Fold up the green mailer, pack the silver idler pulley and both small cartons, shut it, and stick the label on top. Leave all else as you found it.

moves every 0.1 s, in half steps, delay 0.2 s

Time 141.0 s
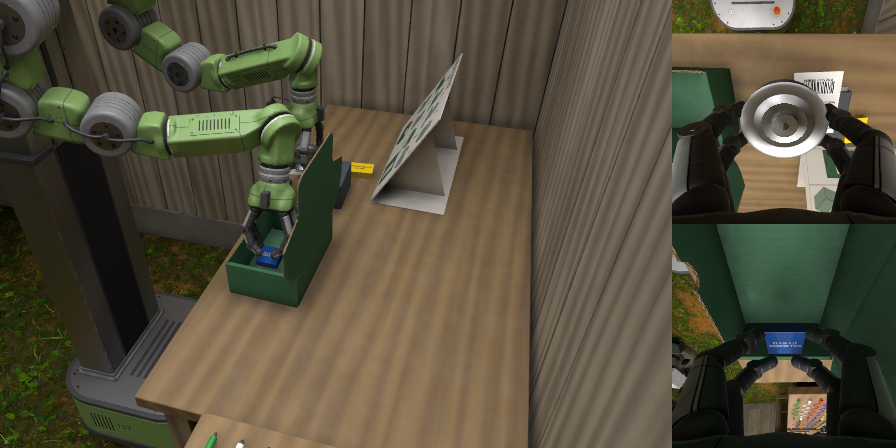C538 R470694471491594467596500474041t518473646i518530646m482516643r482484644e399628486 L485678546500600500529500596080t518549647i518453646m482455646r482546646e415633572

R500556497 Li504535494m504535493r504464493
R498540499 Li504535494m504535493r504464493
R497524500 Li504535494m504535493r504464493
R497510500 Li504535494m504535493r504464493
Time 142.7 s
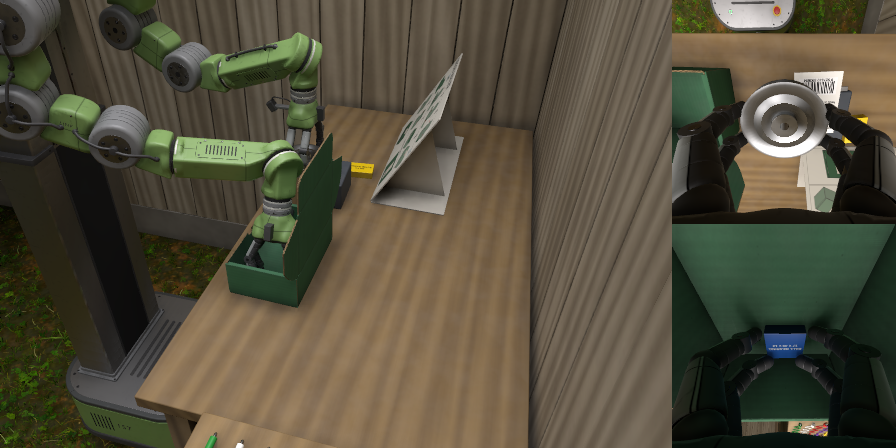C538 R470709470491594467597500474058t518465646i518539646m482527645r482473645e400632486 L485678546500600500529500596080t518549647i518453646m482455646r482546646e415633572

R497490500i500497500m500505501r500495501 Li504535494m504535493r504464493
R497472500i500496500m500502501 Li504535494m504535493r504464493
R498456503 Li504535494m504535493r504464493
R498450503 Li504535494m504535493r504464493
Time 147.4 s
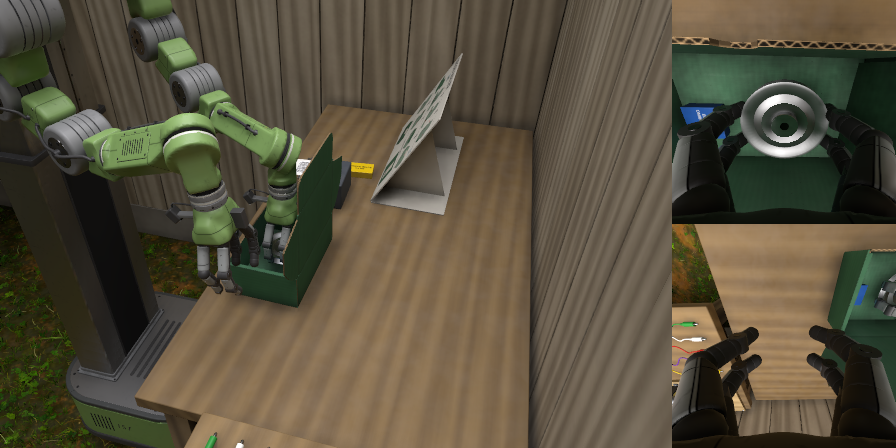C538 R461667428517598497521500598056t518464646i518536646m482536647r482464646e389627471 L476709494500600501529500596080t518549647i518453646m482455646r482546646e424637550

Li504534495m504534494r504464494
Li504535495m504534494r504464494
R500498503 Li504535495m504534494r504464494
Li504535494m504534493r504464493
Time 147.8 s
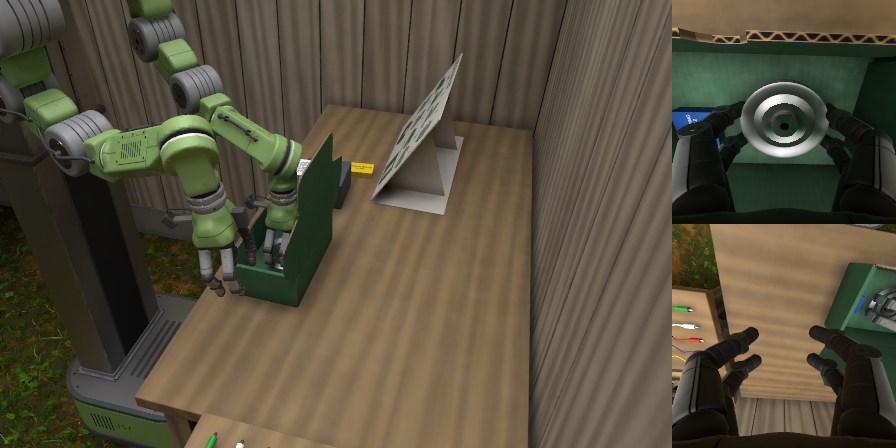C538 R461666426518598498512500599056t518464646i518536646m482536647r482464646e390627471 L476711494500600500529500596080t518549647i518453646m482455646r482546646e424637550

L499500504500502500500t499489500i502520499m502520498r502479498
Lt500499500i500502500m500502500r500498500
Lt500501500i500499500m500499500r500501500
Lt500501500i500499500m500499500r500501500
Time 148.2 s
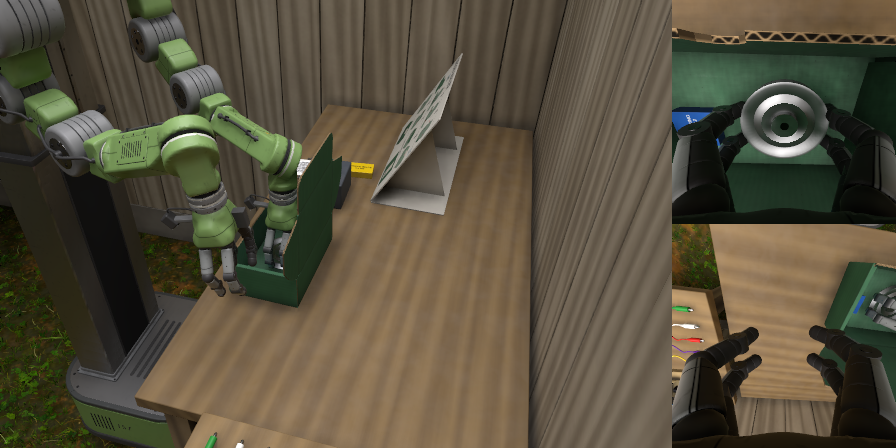C538 R461666426518598498513500599056t518464646i518536646m482536647r482464646e390627471 L476711494500600500530500595081t518550647i518453646m482455646r482546646e424638550

Lt500501500i500498500m500498500r500501500
Lt500502500i500498500m500498500r500502500
Lt500507500i500492500m500490500r500509500
Lt500509500i500489500m500487500r500511500
Lt500505500i500489500m500486500r500512500
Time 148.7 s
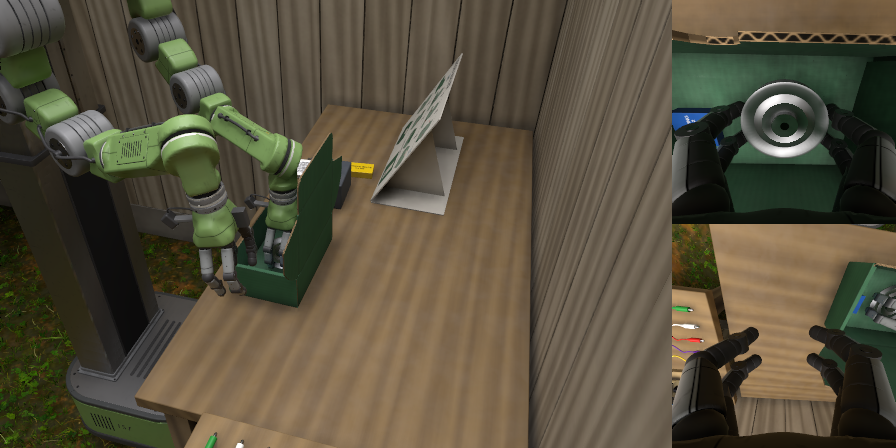C538 R461666427518598498513500599056t518464646i518536646m482536647r482464646e390627471 L476711494500600500530500595089t518554647i518449646m482450646r482551646e424638550

Lt500501500i500495500m500490500r500504500
Lt500498500i500501500r500499501
Lm500502500r500497500
L499486502m500505500
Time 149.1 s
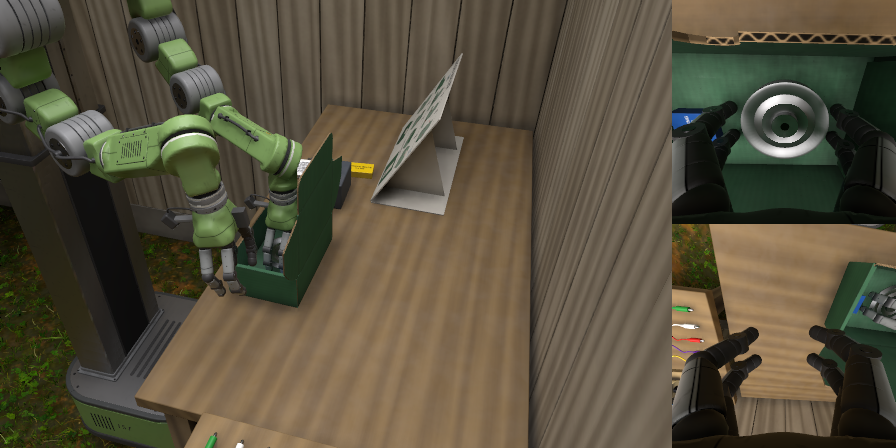C538 R461666427518598498513500599056t518464646i518536646m482536647r482464646e390627471 L476711494500600500530500595103t518559647i518440647m482436646r482560646e424638550

L499458502
L499432502m500503500
Re501498498 L496422505e498486503
L493418505
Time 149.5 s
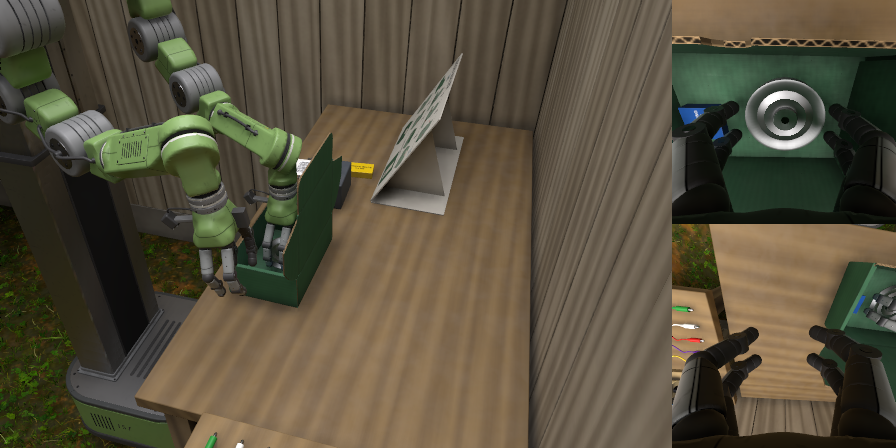C538 R461666426518598498513500599056t518464646i518536646m482536647r482464646e390627471 L476704494500600500530500595100t518558647i518442646m482441646r482558646e423636551

L492414507
R498498503500494500500 L498418524
R500496503500484500500 L513436561
R502494504498474499500 L525458594t500496500i500505500m500506500r500494500
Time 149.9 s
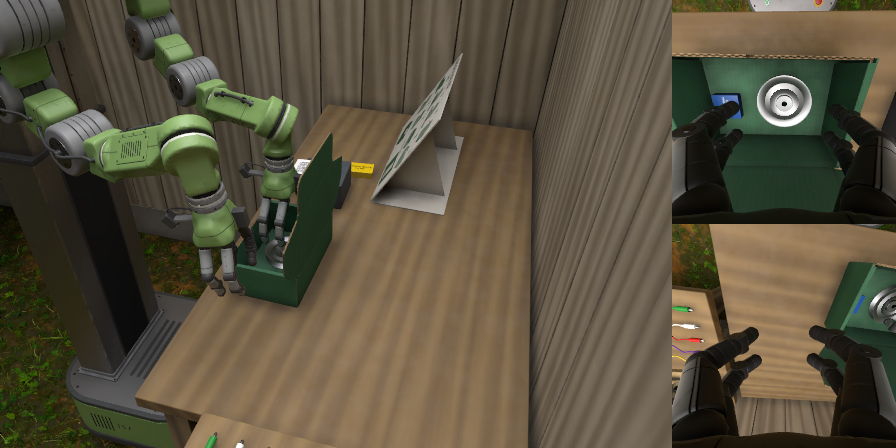C538 R461666427518598498511500599056t518464646i518536646m482536647r482464646e390627470 L475687496500600499530500595100t518558647i518442646m482441646r482558646e422632552

R503494505500470497500 L533476609t500490500i500511500m500511500
R502494507500470497500 L538486612i500505500m500506500r500494500
R502494504501470498500 L539494611i500505500m500506500r500494500
R502494504501470498500 L541498609t500502500i500503500
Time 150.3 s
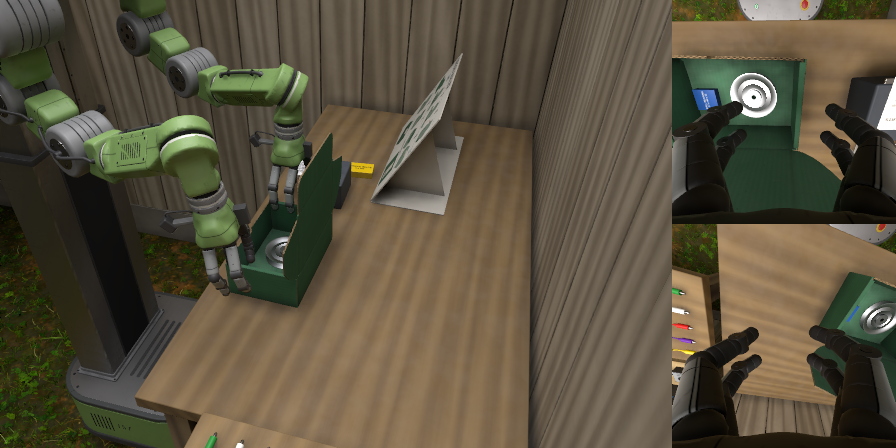C538 R462665427519598501494500600056t518464646i518536646m482536647r482464646e390627470 L480681513500600499530501595088t518552647i518448646m482448646r482553646e420631559

R502494504501470498500 L542502608t500502500
R502494504500470497500 L545502607503498500500t500497500i500505500m500506500r500494500
R502494504500470497500 L547504604501496498500t500489500i500505500
R502496504501470498500 L554504602501494498500i500505500m500506500r500494500
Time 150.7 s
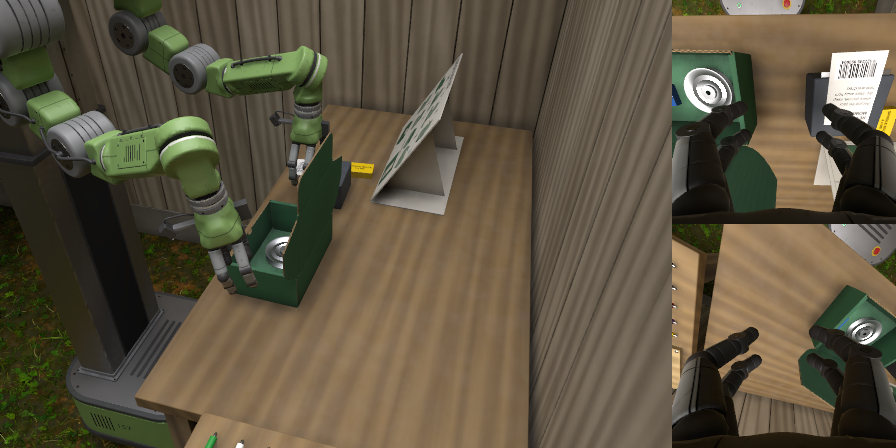C538 R463664428519598507471499596056t518464646i518536646m482536647r482464646e392626468 L490681537500600499530501595082t518550647i518452646m482452646r482548646e421632568

R502496504501472498500 L561506597501494498500t500498500i500505500m500505500r500494500
R503494502501472498500 L566508594502492501500t500499500i500505500m500504500
R503494502500470497500 L568510591501492498500t500498500m500504500r500496500
R503494502500470497500 L570510589501492498500t500490499i500512499m500512499r500488499
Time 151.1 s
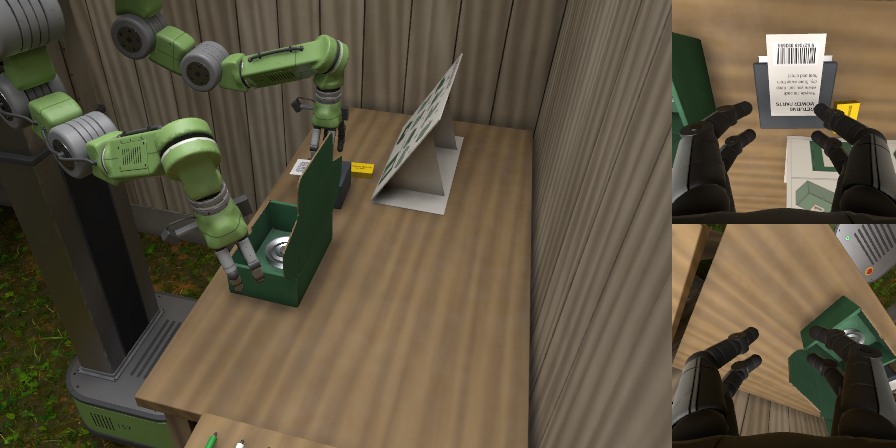C538 R463663429518598511452499588056t518464646i518536646m482536647r482464646e393625466 L503682557499600499526501597068t518542647i518458646m482459646r482541646e428632573

R502496504502470497500 L571514587501492498500t500499500i500502500m500502500r500498500
R502494504501470498500 L571520587501492498500t500501500i500499500m500498500r500502500
R502494504500470497500 L570534582r500506501
R502496504500476497500 L557534563
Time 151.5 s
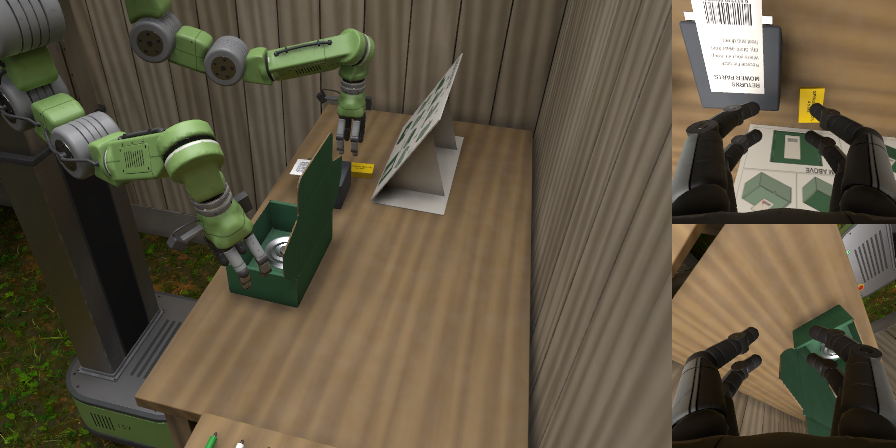C538 R464662429517597516434500575056t518464646i518536646m482536647r482464646e395624465 L517685576499600499520501598059t518538647i518463646m482464646r482536646e441630578

R499496502501488498500 L529520534
L508504509
hold
R496500499500500500500
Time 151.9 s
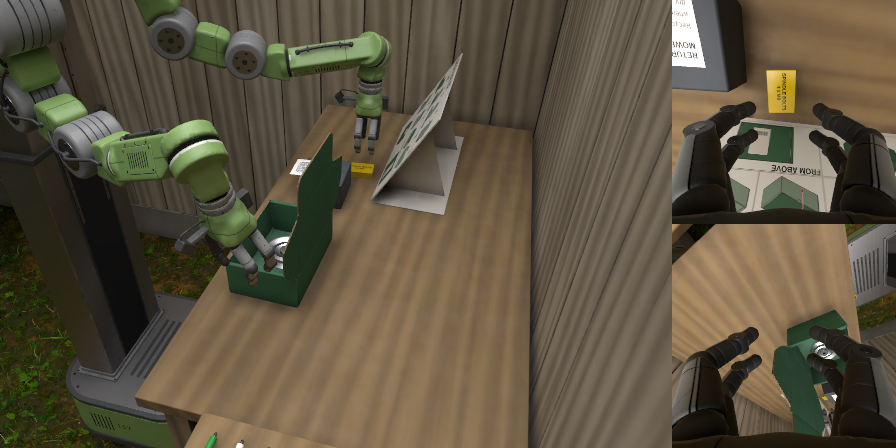C538 R465662430516597518426500567056t518464646i518536646m482536647r482464646e396624464 L525690584499600499520501598063t518539647i518461646m482460646r482540647e448629581

hold
L498500499
L500502500
hold
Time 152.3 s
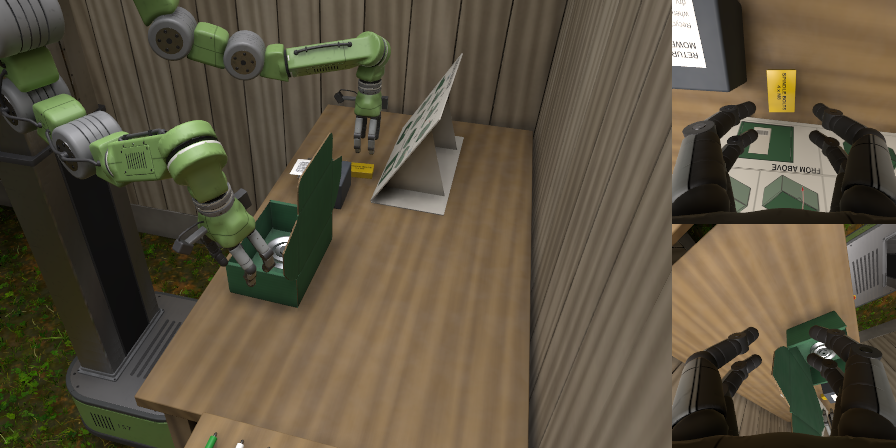C538 R464662429516597518426500567056t518464646i518536646m482536647r482464646e396624464 L525690584500600500520500598063t518539647i518461646m482460646r482540647e448629581

L498500499
hold
hold
L497532500497498500500m500501500r500499500
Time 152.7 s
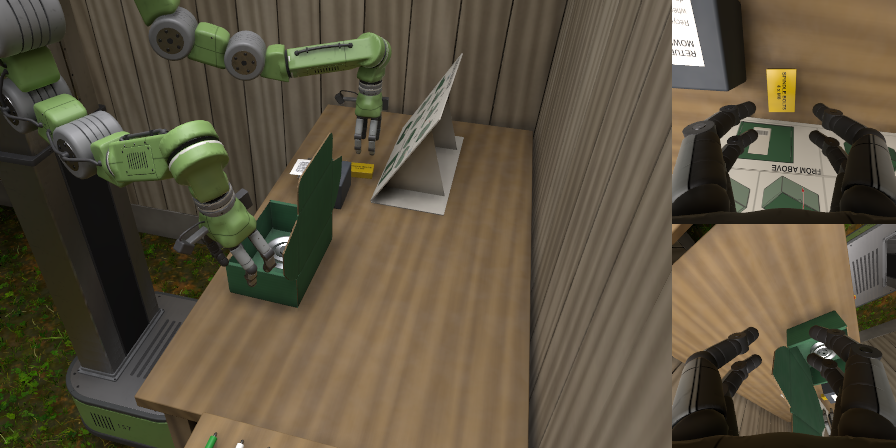C538 R465662430516597518426500567056t518464646i518536646m482536647r482464646e396624464 L525691584500600500520500598063t518539647i518461646m482460646r482540647e448629581

L497568500494496501500
L494584501
L497574500497498500500
L497562500
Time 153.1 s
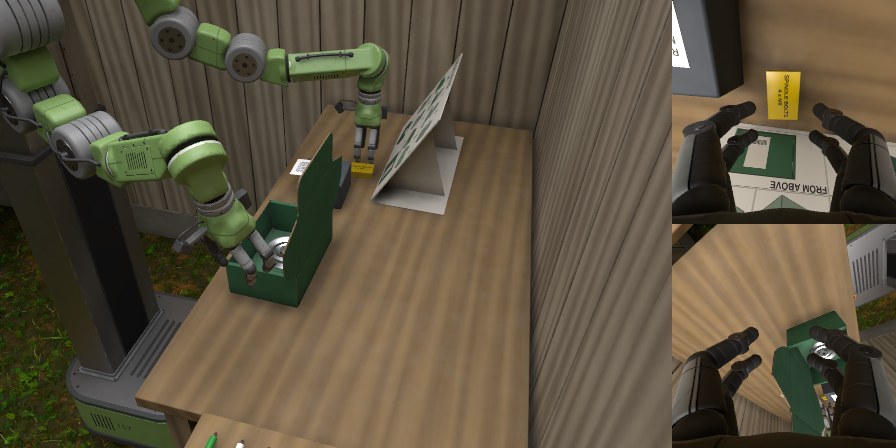C538 R465662429516597518426500567056t518464646i518536646m482536647r482464646e396624464 L525701583499600497518503598063t518539647i518461646m482461646r482539647e449632582

L497548500t500497500i500503500m500503500r500497500
Re505510497 L496528499500500497500i500504500m500504500r500495500e503502500
L497508498t500493499i500510499m500510499r500490499
Lt500491499i500512499m500512499r500487499
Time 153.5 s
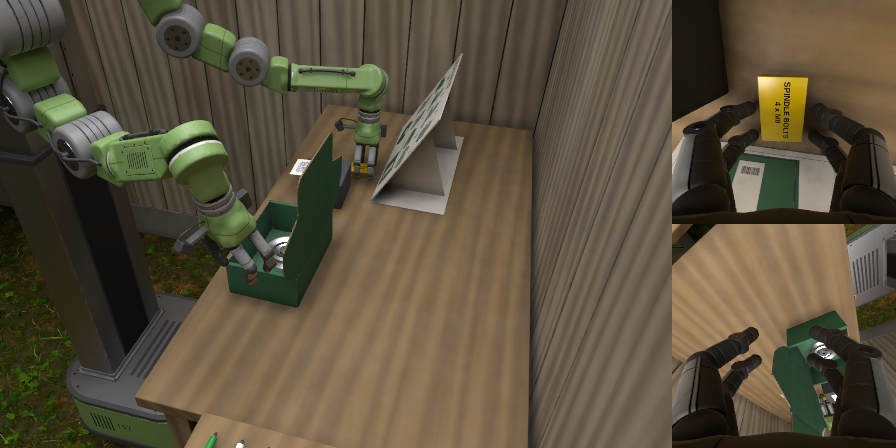C538 R464662430516597518426500567056t518464646i518536646m482536647r482464646e396625464 L525711584499600497517503598059t518538647i518462646m482463646r482538646e450633582

L495504496t500491498i500512498m500512498r500486498
Lt500502501i500497501m500496501r500502501
Lt500504501i500494501m500493501r500504501
Lt500505501i500493501m500492501r500505501
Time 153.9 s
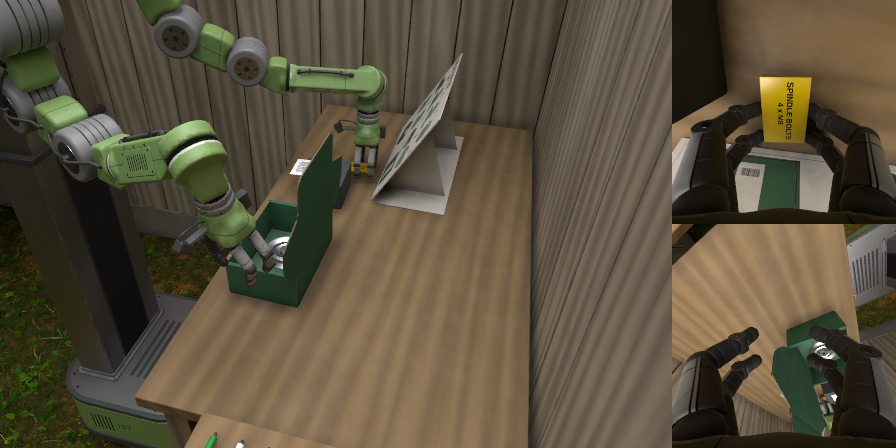C538 R465662430516597518426500567056t518464646i518536646m482536647r482464646e397625464 L525711583500600497517503598045t518531646i518470646m482470646r482531646e449633582

L496504499t500499501i500502501m500502501r500499501
R499498502 Lt500496500i500505500m500508500r500496501
Li500511500m500511500
Lt500495500i500506500m500506500r500495500
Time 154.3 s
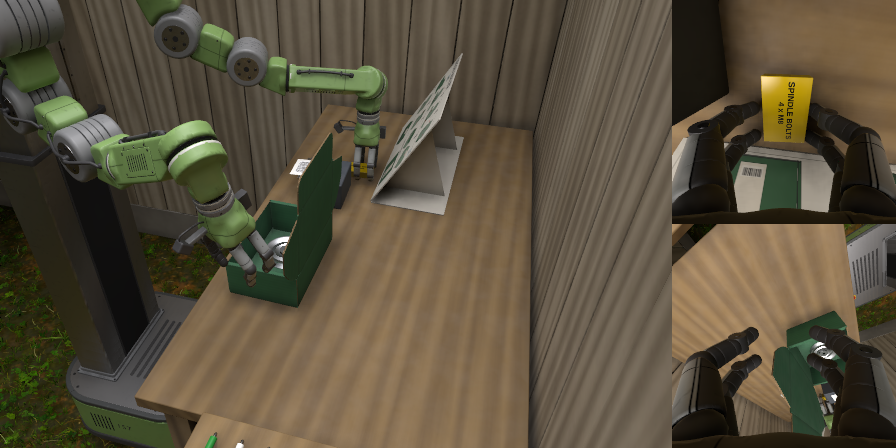C538 R464662429516597518426500567056t518464646i518536646m482536647r482464646e397625464 L525711583500600497518503598052t518533647i518466647m482466647r482533646e449633581

Lt500499500i500501500m500502500r500499500
Lt500495499i500505498m500506498r500494499
Lt500491498i500511497m500512497r500488498
Lt500490498i500512497m500513497r500487498
hold
Lt500491498m500511497
hold
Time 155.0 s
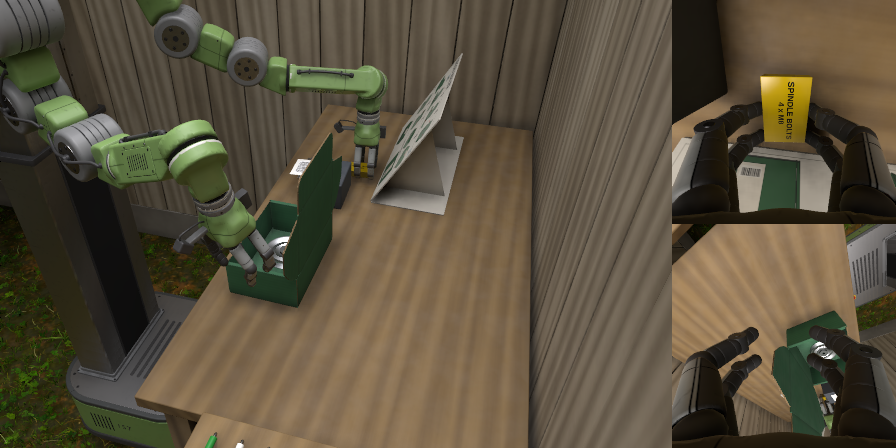C538 R464662430516597518426500567056t518464646i518536646m482536647r482464646e397625464 L525711583500600497517502598043t518531647i518472646m482472647r482531646e449633581

hold
L496466499
L496428502
L501400506
L496400502
L484410482
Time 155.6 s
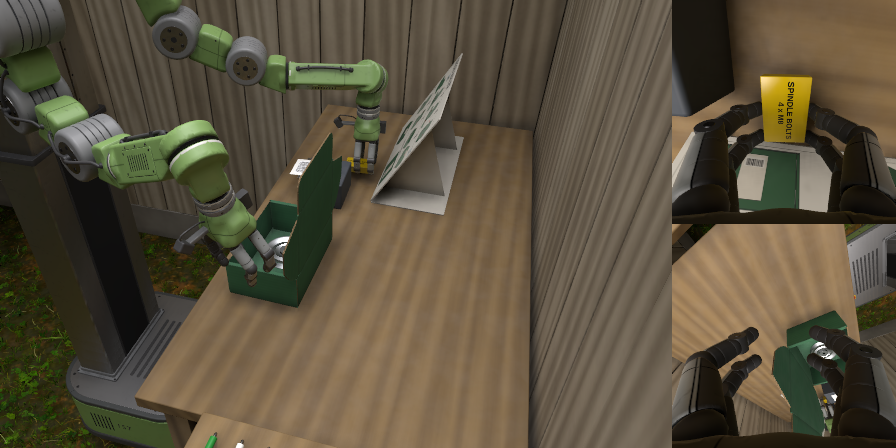C538 R465662430516597518426500567056t518464646i518536646m482536647r482464646e397625464 L525703583500600497518503598043t518530647i518471646m482472647r482531647e448631582

L467422458
L448444430
L436462413
L430476405499502502500
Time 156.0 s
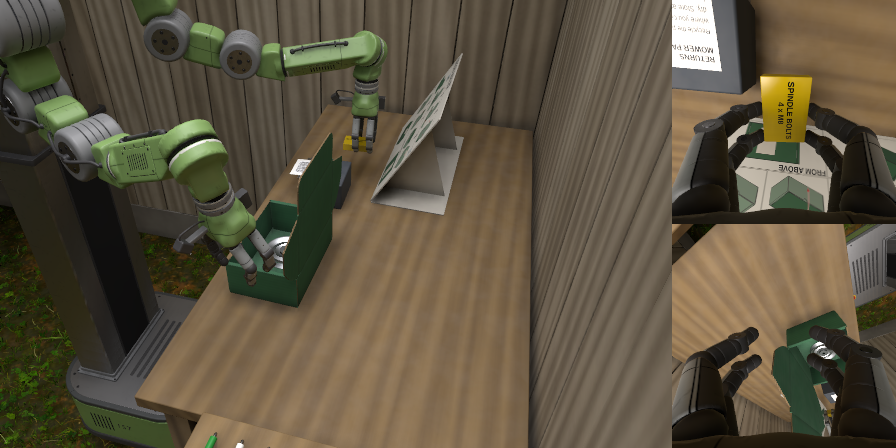C538 R465662430516597518426500567056t518464646i518536646m482536647r482464646e397625464 L521686578500600497517503598043t518530647i518471646m482472647r482531647e442628579

L431480404499506502500
L429486403499508502500
L429492403499510502500
L429496403499512502500
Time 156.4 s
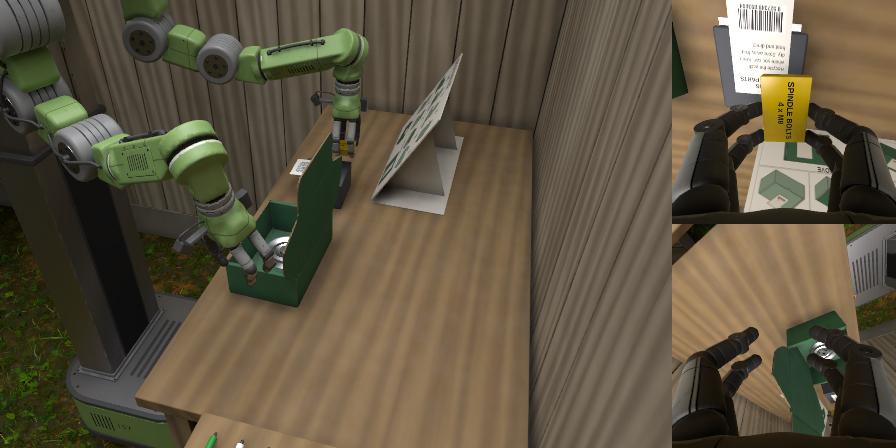C538 R464662429516597518426500567056t518464646i518536646m482536647r482464646e397625464 L507682559500600497520503598043t518530647i518471646m482472647r482531647e430629573

L432496402499512502500
L437496399499510502500
L443498395499508502500
L451502392
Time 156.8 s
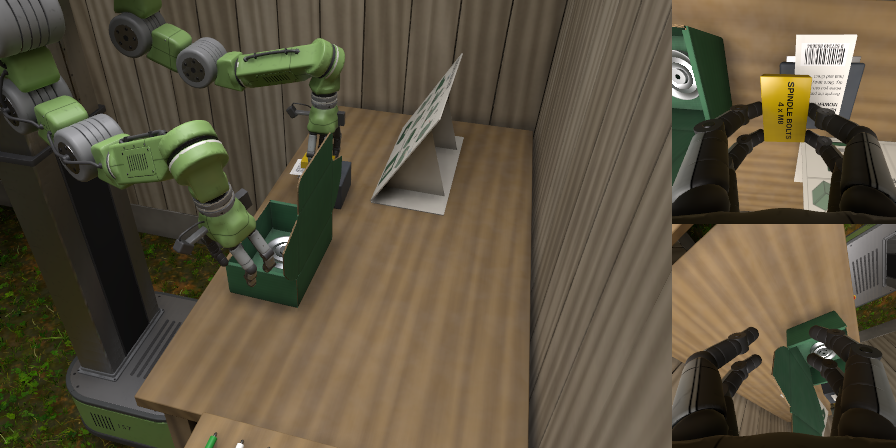C538 R465662429516597518426500567056t518464646i518536646m482536647r482464646e397625464 L494681539500600497527503596043t518530647i518471646m482472647r482531647e422629568

L459504391
L463504389
L466504389
L466504389
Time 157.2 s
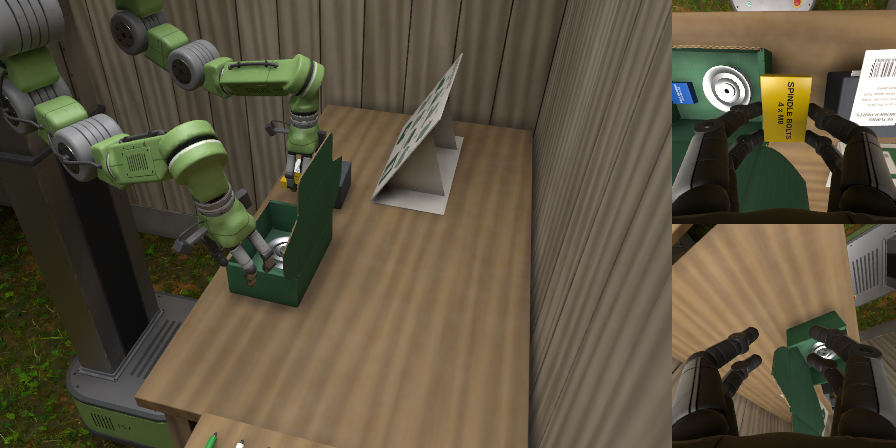C538 R464662429516597518426500567056t518464646i518536646m482536647r482464646e397625464 L485682520499600497529503596043t518530647i518471646m482472647r482531647e421628563

L468502395
L478500434
L489498476
hold
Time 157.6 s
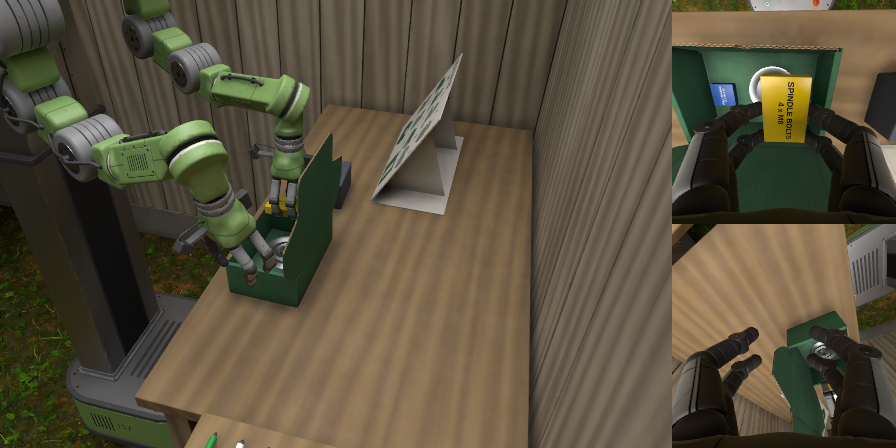C538 R465662429516597518426500567056t518464646i518536646m482536647r482464646e397625464 L478683495499600497530503595043t518530647i518471646m482472647r482531647e424625551

L499498504
L500504503
L504528501
L507554498
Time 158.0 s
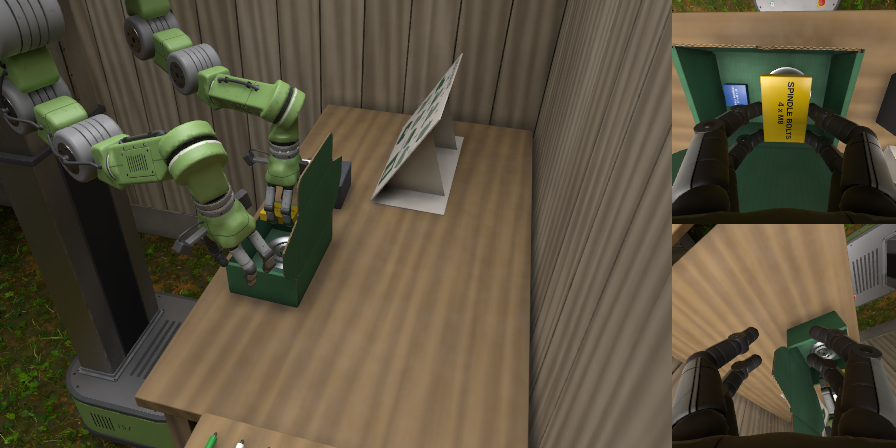C538 R464662429516597518426500567056t518464646i518536646m482536647r482464646e397625464 L478683494499600497529504595043t518530647i518471646m482472647r482531647e424626551

L507568498
L505566497
L503562500
L500556503
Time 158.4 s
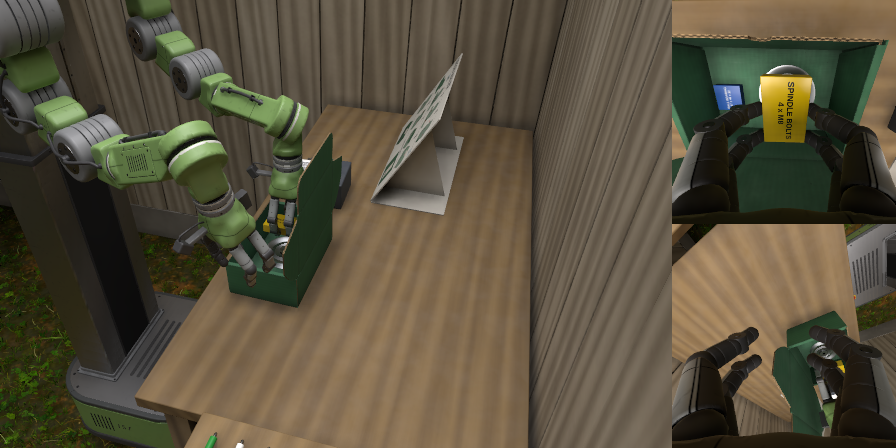C538 R465662429516597518426500567056t518464646i518536646m482536647r482464646e397625464 L479694493498600497529504596043t518530647i518471646m482472647r482531647e426630550

L499542504
L498530503
L499514502
hold
